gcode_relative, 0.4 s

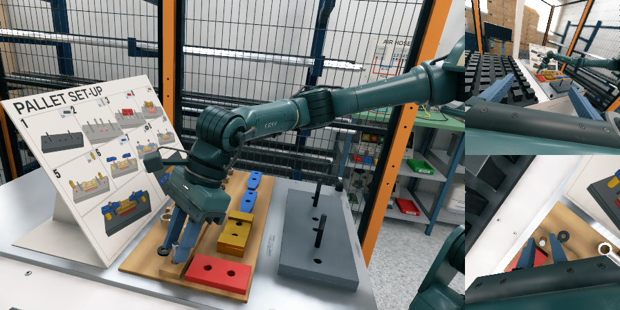R 626 -302 50, 35 5 -94, 18 -98 1, 28. L 439 278 287, 31 -95 -7, -95 -31 3, 110. Base. Camera 751 78 376, -46 -81 -37, -88 46 8

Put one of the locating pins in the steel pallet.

T1 G91 G1 X0.0 Y0.0 Z0.0 A0.0 B0.0 C0.0 S8.2
